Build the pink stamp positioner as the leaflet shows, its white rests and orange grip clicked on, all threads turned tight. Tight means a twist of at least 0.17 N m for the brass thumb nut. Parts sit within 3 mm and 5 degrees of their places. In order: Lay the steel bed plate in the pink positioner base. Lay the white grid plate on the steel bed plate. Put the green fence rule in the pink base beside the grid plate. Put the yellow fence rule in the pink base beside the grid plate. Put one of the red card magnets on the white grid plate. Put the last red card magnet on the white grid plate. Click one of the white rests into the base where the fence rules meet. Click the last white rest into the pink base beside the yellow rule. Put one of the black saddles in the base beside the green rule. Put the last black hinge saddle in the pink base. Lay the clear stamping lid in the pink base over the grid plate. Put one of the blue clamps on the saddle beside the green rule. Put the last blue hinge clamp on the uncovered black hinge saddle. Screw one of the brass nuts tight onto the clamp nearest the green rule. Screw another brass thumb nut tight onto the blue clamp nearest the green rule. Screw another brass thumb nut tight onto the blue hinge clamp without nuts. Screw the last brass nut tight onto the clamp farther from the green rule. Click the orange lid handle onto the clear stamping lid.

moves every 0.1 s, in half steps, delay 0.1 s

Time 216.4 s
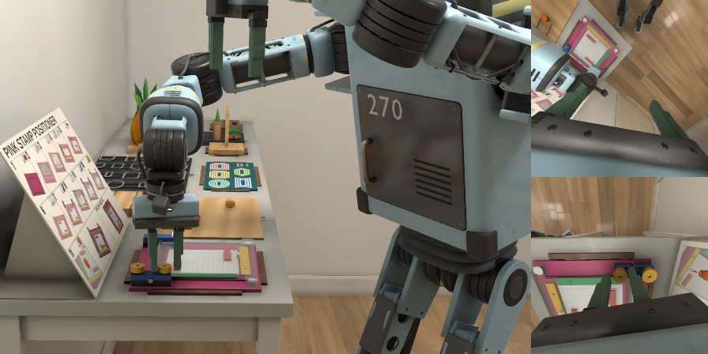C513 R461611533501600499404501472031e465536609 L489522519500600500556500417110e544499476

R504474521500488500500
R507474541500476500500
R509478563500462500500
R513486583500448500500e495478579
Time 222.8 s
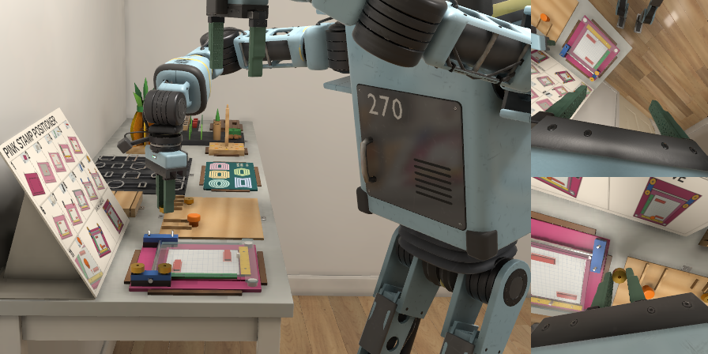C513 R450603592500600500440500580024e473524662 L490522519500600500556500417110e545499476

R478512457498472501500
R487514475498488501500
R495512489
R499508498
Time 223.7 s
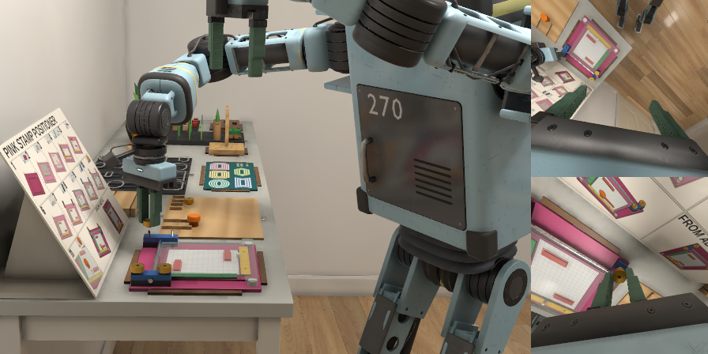C513 R445607581500600499421501562024e469527651 L489522519500600500556500417110e545499476

hold
R500502500500492500500
R498506501500486500500
R499512503500482500500
R499514503500480500500
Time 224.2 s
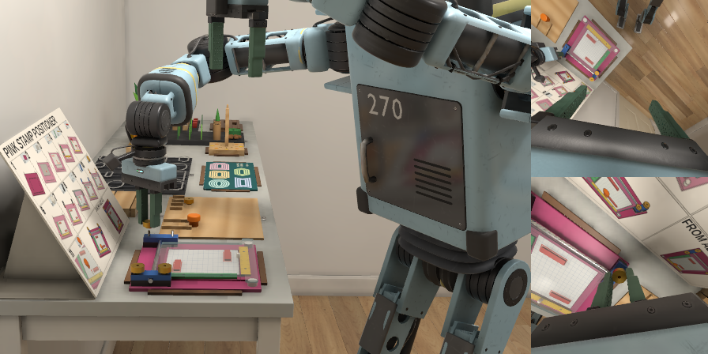C513 R445608581500600499417501556024e469528651 L490522519500600500556500417110e545499476

R501516502500486500500
R500516500
R500514500
R500508500500508500500e497496495
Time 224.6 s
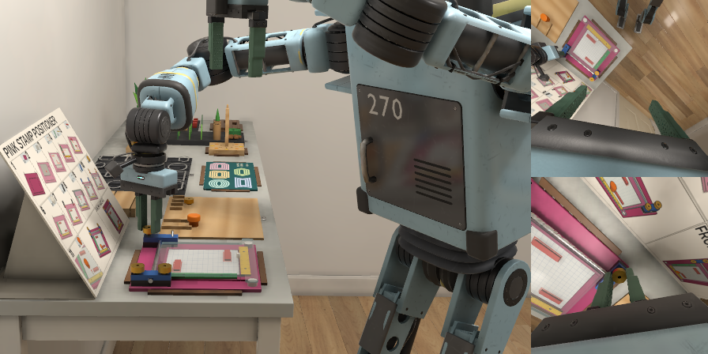C513 R445611581500600499413501549024e469529650 L490522519500600500556500417110e545499476

R500504500500550500500
R501504502500594500500
R501504502500614500500
R501504502500618500500e500504500
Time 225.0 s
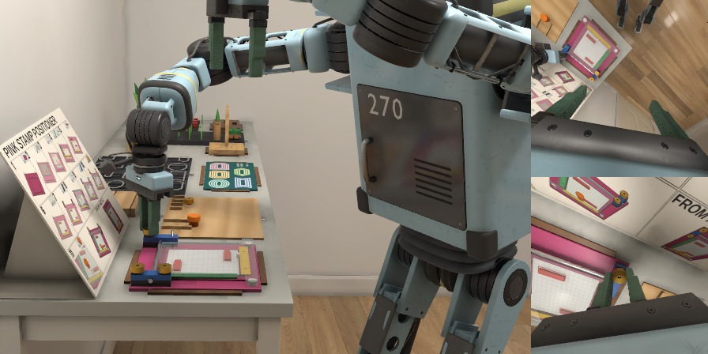C513 R445611581500600499444501583024e469529650 L490522519500600500556500417110e545499476

R501504502500620500500
R501504502500620500500
R501504502500620500500
R501504502499620498500e500504500
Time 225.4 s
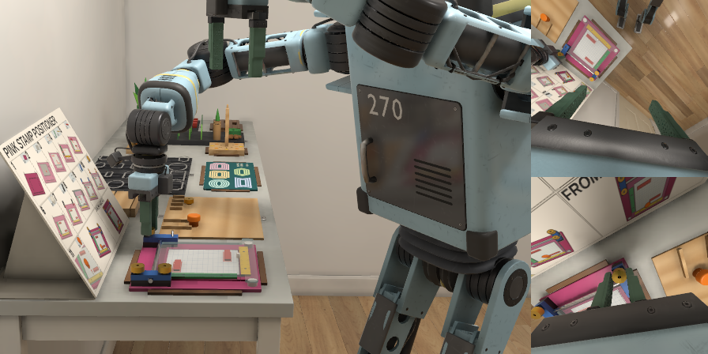C513 R445611581500600499529501596024e469530650 L490522519500600500556500417110e544499476

R501504502499620498500
R501504502500620500500
R501504502500620500500
R503504501500618500500e502504499
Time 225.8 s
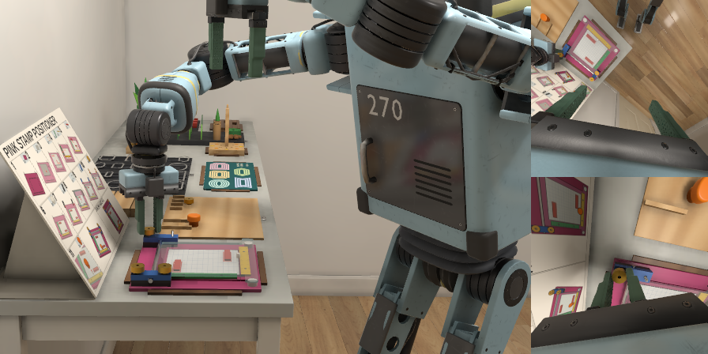C513 R445611581500600499593500538024e469531651 L490522519500600500556500417110e544499476

R503504501500620500500
R503504501499620498500
R503504501499620498500
R503504501500620500500e500504500
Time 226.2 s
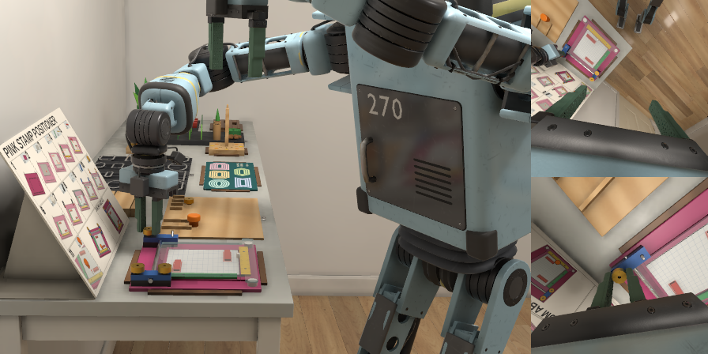C513 R444611581500600499588500452024e470533651 L489522519500600500556500417110e545499476

R503504501500620500500
R503504501499620498500
R503504501499620498500
R503504501499620498500e502504499
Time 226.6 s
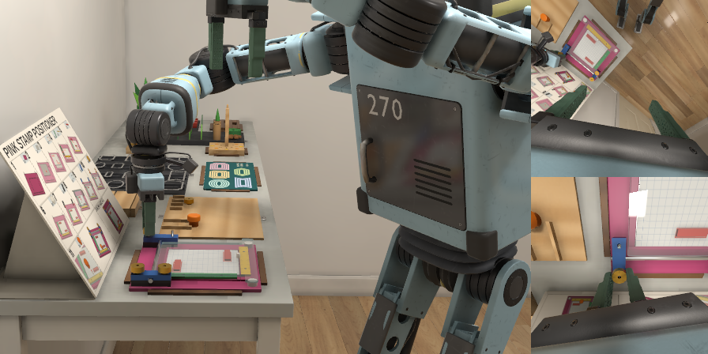C513 R444611581500600499518499402024e470534651 L489522519500600500556500417110e544499476

R502504499500620500500
R502504499500620500500
R502504499499618498500
R502504499497618499500e501504502
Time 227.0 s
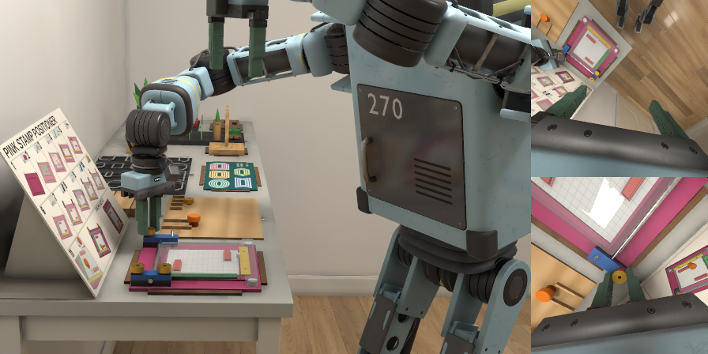C513 R444611581500600500435500424024e470535651 L490522519500600500556500417110e545499476

R502504499498618501500
R502502499500612500500
R502502499500570500500
R502502499500526500500
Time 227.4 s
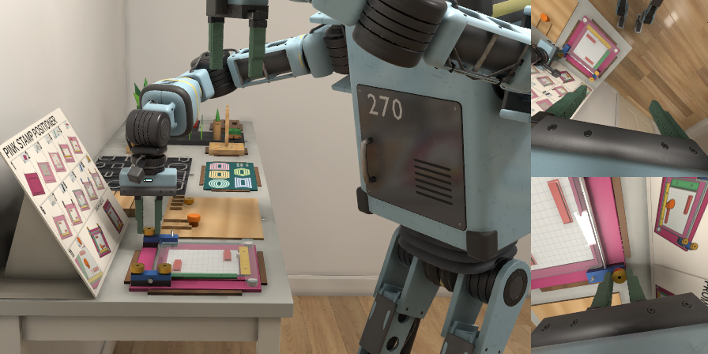C513 R444612581500600500400500495024e471537652 L490522519500600500556500417110e545499476

hold
hold
R502502499500500500510
R502502499500500500506
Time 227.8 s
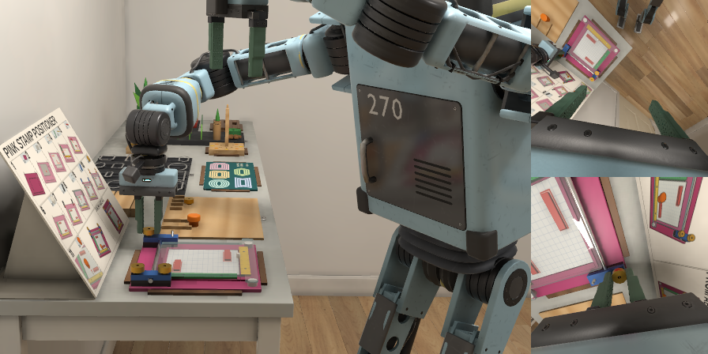C513 R445612581500600500400500500024e471537652 L490522519499600500556500417110e545499476

R500502500
hold
R498500501500492500500
R500500500500452500500
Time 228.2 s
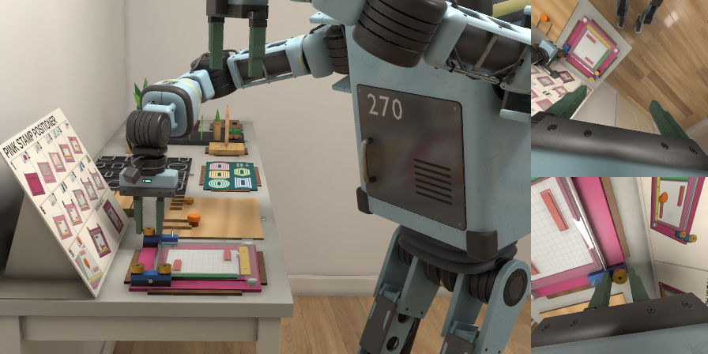C513 R445612581500600500400500500030e471537651 L490522519500600500556500417110e545499476

R500500500500410500500e497490499
R500500500500390500500
R500500500500388500500
R501502502500386500500
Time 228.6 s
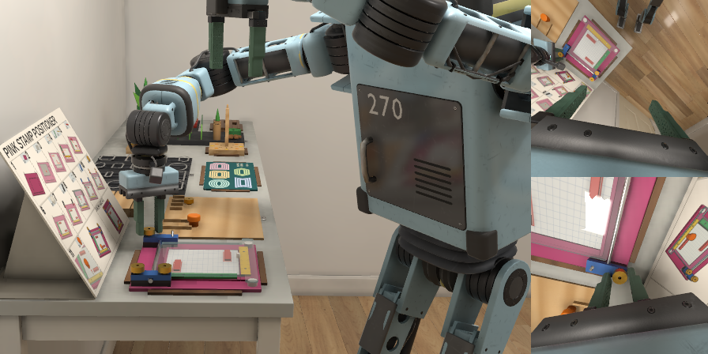C513 R445612581500600499421500438030e471536651 L490522519499600500556500417110e545499476

R500500500500386500500e496490497
R500500500502386499500
R499500498502386499500
R500500500500386500500
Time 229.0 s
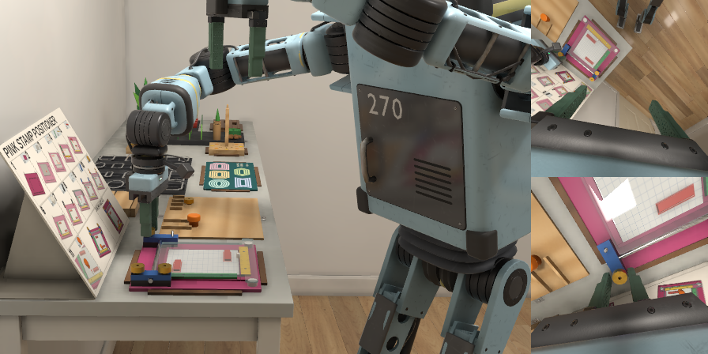C513 R445612581500600500495500400030e470534651 L490522519499600500556500417110e545499476

R500500500500386500500
R501500502500386500500e496490497
R500500500500386500500
R500500500500386500500
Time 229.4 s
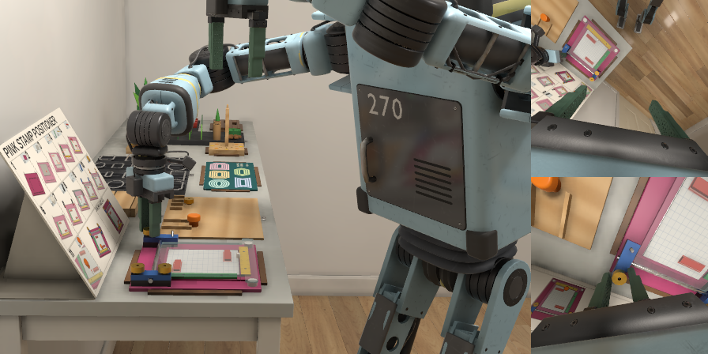C513 R445612581500600499572499431030e470533651 L490522519500600500556500417110e545499476

R500500500502386499500
R500500500502386499500e496492496
R500500500500386500500
R500500500500388500500
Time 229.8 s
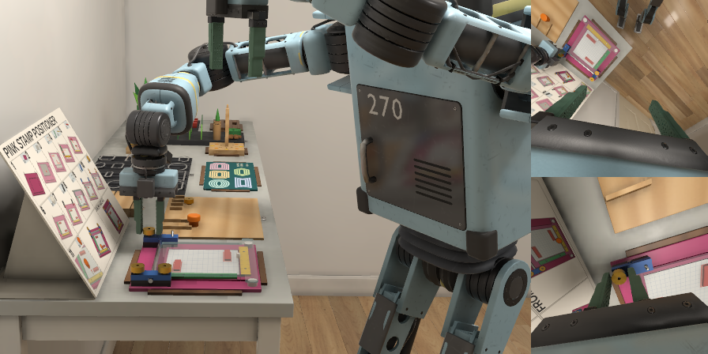C513 R445612581501600500599499510030e469532650 L489522519500600500556500417110e545499476

R500498500500388500500
R500500500500386500500e496490497
R500500500500386500500
R500500500500386500500
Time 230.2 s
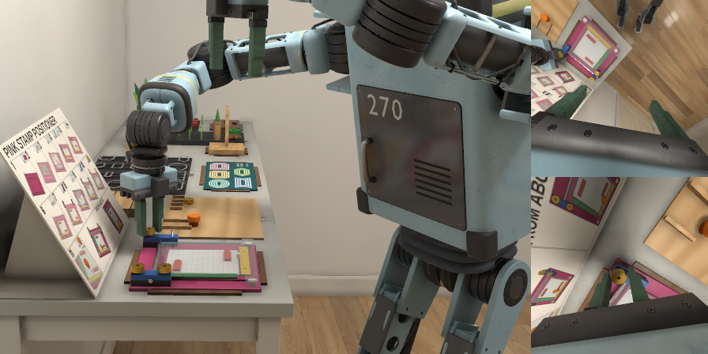C513 R445612581500600499558500581030e469531650 L490522519500600500556500417110e544499476

R500500500500394500494
R500502500500434500500
R500502500500476500494
hold
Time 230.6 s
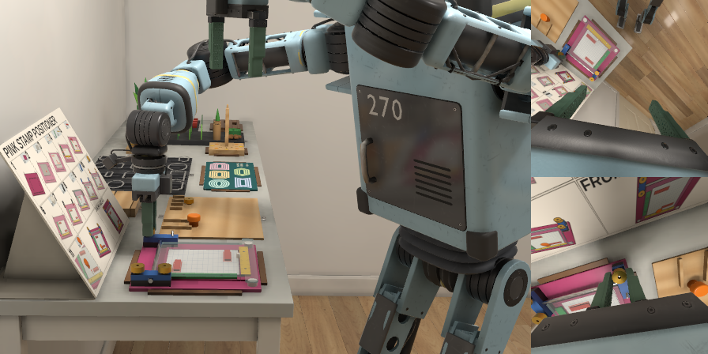C513 R445612581500600499500501600024e469530650 L490522519499600500556500417110e544499476

R500502500500508500494
R500502500500548500500e499498498
R500502500500592500500
R500500500500612500504
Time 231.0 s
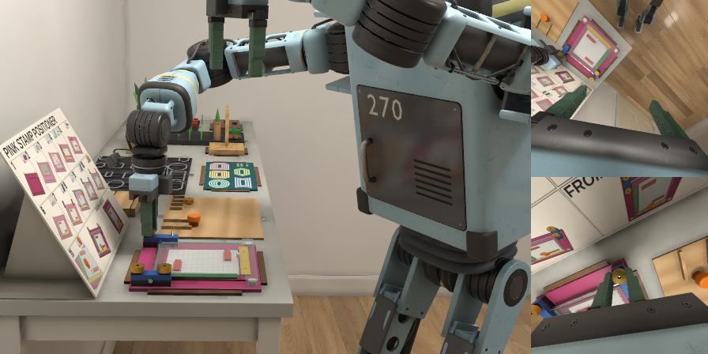C513 R445612581500600499524501597023e469530650 L490522519500600500556500417110e544499476

R501500502500612500500
R501500502500614500500e501502502
R501500502500616500500
R501500502500614500500
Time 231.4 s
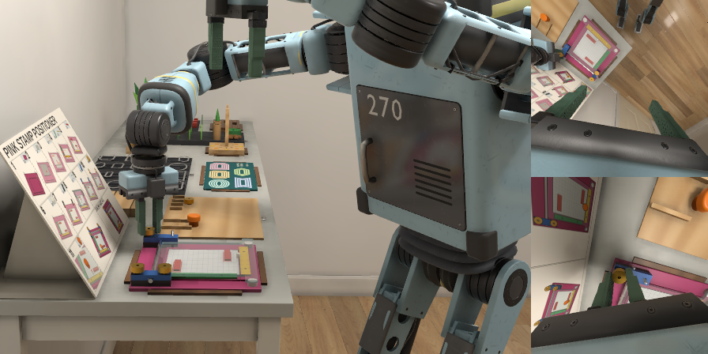C513 R445612581500600499589500545022e469531650 L489522519500600500556500417110e544499476

R501500502500612500500
R501500502500614500500e501502502
R501500502500614500500
R501500502500614500500
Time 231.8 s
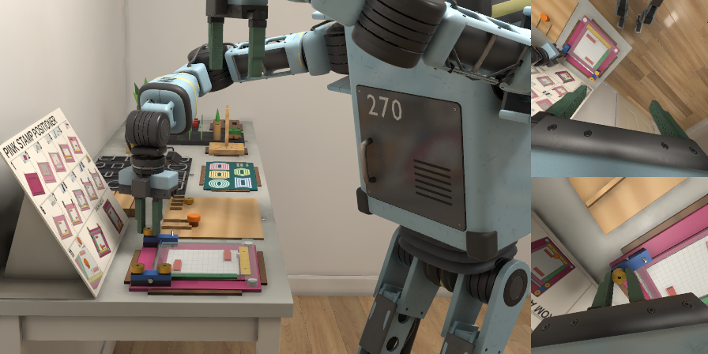C513 R445612581501600500593499463022e469533651 L489522519500600500556500417110e544499476

R503500501500614500500
R503500501500614500500e503502501
R503500501500614500500
R503500501500614500500
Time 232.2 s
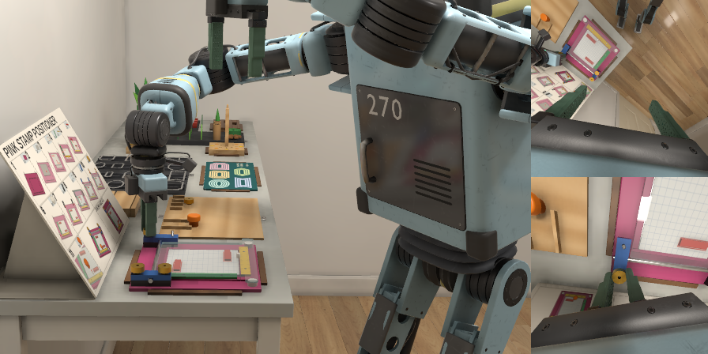C513 R444612581501600499533499405022e470534651 L489522519499600500556500417110e544499476

R503500501500614500500e501504502
R503500501500614500500
R503500501500614500500
R503500501500614500500
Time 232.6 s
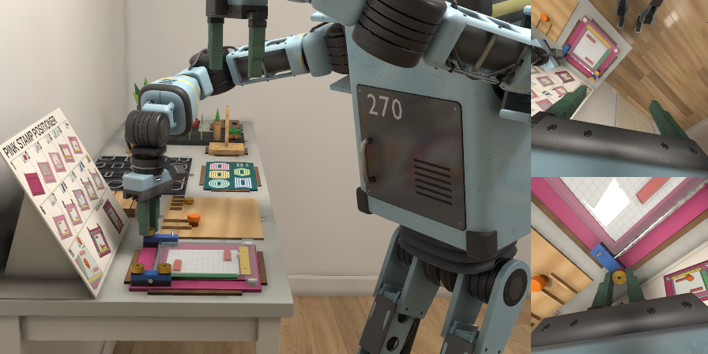C513 R444612581501600499450500414022e470535651 L489522519500600500556500417110e544499476

R502500499500614500500e501504502
R502500499500614500500
R502500499500606500500
R502500499500566500500
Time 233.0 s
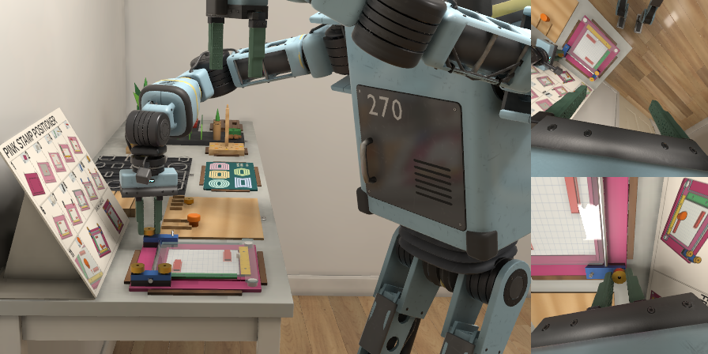C513 R445612581501600499402501481022e471537652 L489522519500600500556500417110e544499476

hold
hold
R502500499500500500500
hold
R502500499500500500510
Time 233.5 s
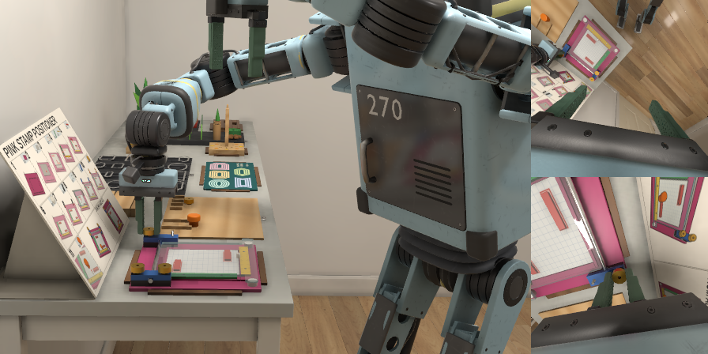C513 R445612582501600499400501500022e471537652 L489522519500600500556500417110e544499476

R502500499500500500508
R500500500501492502500
R500500500500452500500
R500500500500410500500e496488497
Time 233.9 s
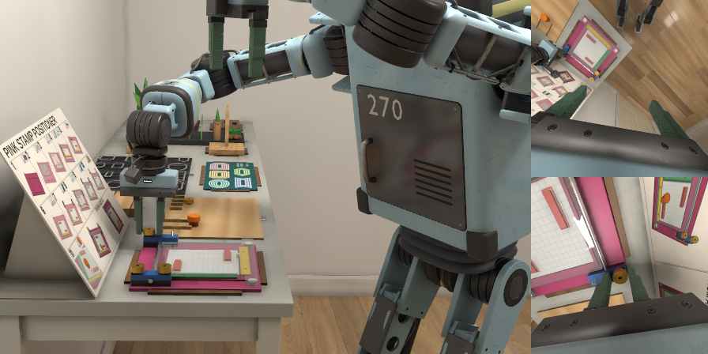C513 R445612581500600499400500494030e471537652 L490522519500600500556500417110e544499476

R498500501500390500500
R498498501500386500500
R500500500500386500500
R500500500500386500500
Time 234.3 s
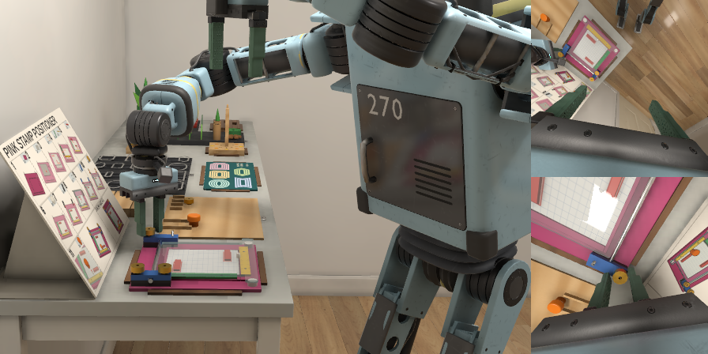C513 R445612581500600499436500423030e471536651 L490522519500600500556500417110e544499476

R500500500500386500500e496490497
R500500500500386500500
R500498500500386500500
R500500500502386499500
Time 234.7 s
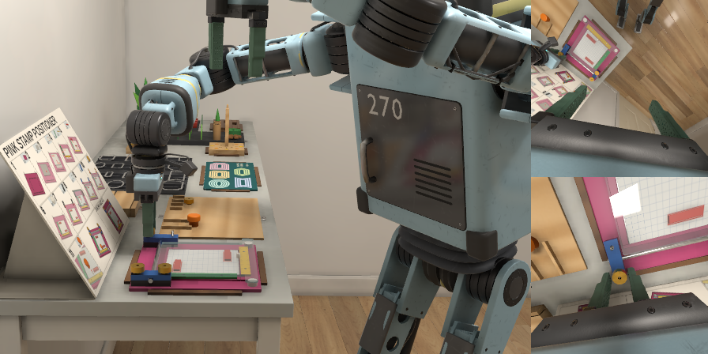C513 R445612581500600499516499401030e470534651 L490522519500600500556500417110e544499476

R500500500500386500500e496490496
R500500500500386500500
R500500500500386500500
R500500500500386500500
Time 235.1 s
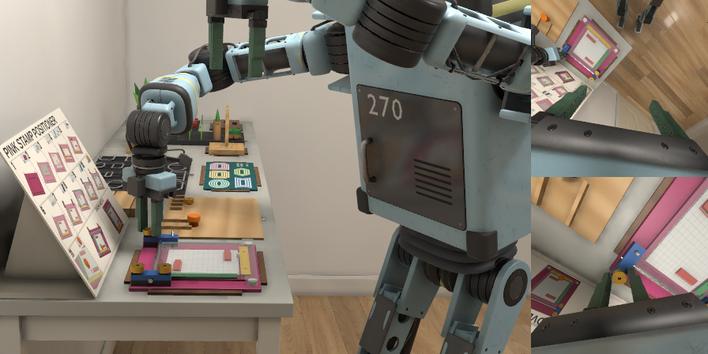C513 R445612581500600499585499448030e470533651 L489522519500600500556500417110e544499476

R500500500500386500500
R500500500500386500500e496490497
R500500500500386500500
R500500500500386500500
